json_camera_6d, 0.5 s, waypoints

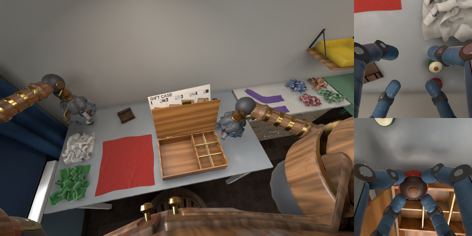R 301 84 854, 2 48 88, -57 73 -39, 44, tips 0 -32 178, 32 0 179, 1 32 179, -31 0 178. L -568 -1 874, -1 56 83, -57 67 -46, 70, tips 0 45 179, 44 0 179, 0 -45 178, -45 0 179. Base. Camera 911, 0 -56 -83
{"right": {"position": [0.301, 0.084, 0.854], "rotation": [0.822, 0.494, -0.284, -0.570, 0.726, -0.385], "gripper": 0.044, "thumb": [0.000, -0.032, 0.178], "index": [0.032, 0.000, 0.179], "middle": [0.001, 0.032, 0.179], "ring": [-0.031, 0.000, 0.178]}, "left": {"position": [-0.568, -0.001, 0.874], "rotation": [0.819, 0.476, -0.321, -0.574, 0.674, -0.465], "gripper": 0.070, "thumb": [0.000, 0.045, 0.179], "index": [0.044, 0.000, 0.179], "middle": [0.000, -0.045, 0.178], "ring": [-0.045, 0.000, 0.179]}, "base": [0.000, 0.000, 0.000]}

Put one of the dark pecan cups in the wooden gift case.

{"right": {"position": [0.227, 0.090, 0.858], "rotation": [0.822, 0.494, -0.282, -0.569, 0.726, -0.387], "gripper": 0.029, "thumb": [0.000, -0.024, 0.175], "index": [0.020, -0.001, 0.174], "middle": [0.001, 0.021, 0.174], "ring": [-0.021, 0.000, 0.174]}, "left": {"position": [-0.568, -0.002, 0.873], "rotation": [0.817, 0.479, -0.321, -0.577, 0.675, -0.460], "gripper": 0.070, "thumb": [0.000, 0.045, 0.179], "index": [0.045, 0.000, 0.179], "middle": [0.000, -0.045, 0.178], "ring": [-0.045, 0.000, 0.179]}, "base": [0.000, 0.000, 0.000]}
